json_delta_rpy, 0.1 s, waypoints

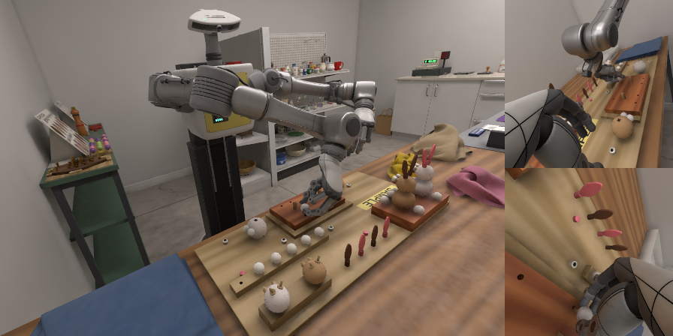R 620 -44 72, -50 -49 -72, 87 -34 -37, 16, tips 16 34 134, 26 66 135, 6 66 136, -11 47 60. L 531 276 138, 1 -26 -97, -71 67 -19, 44, tips 14 -21 134, 26 -81 135, 7 -81 135, -11 -43 72. Base. Camera 1024 -452 441, -79 47 -39, 55 83 -9

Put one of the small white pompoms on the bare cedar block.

{"right": {"position": {"x": 0.5, "y": -0.2, "z": -3.6}, "rotation": {"roll": -0.1, "pitch": -0.9, "yaw": 0.0}, "grip": 0.00, "thumb": {"thumb_x": -2.0, "thumb_y": 10.0, "thumb_z": -3.1}, "index": {"index_x": -0.9, "index_y": -5.4, "index_z": -1.4}, "middle": {"middle_x": 0.0, "middle_y": -3.8, "middle_z": -1.7}, "ring": {"ring_x": 0.0, "ring_y": -0.7, "ring_z": 0.3}}, "left": {"position": {"x": 0.0, "y": -0.9, "z": 0.3}, "rotation": {"roll": 0.3, "pitch": -0.4, "yaw": 0.0}, "grip": 0.44, "thumb": {"thumb_x": 0.2, "thumb_y": 0.0, "thumb_z": 0.0}, "index": {"index_x": 0.0, "index_y": 0.1, "index_z": 0.0}, "middle": {"middle_x": 0.0, "middle_y": -0.2, "middle_z": 0.1}, "ring": {"ring_x": 0.0, "ring_y": -0.7, "ring_z": -0.5}}, "base": {"forward": -0.1, "left": 0.0, "turn_left": 0.0}}
